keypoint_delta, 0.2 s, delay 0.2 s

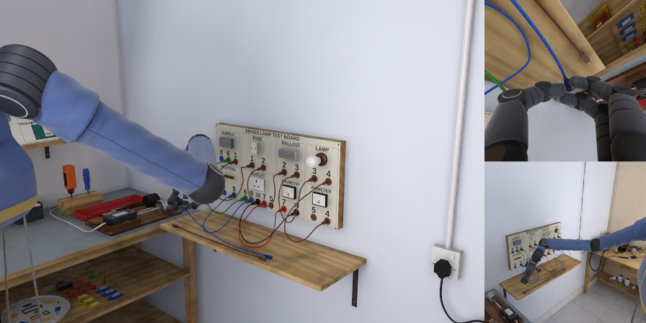R -240 676 1976, -7 89 46, -100 -7 -2, 0, tips 0 -11 159, 15 15 161, -15 1 158. Base. Camera 1577, 0 24 97, 100 1 0

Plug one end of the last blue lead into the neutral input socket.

R472492520557496490558502500t500514490i500485492m500493495 B500500500
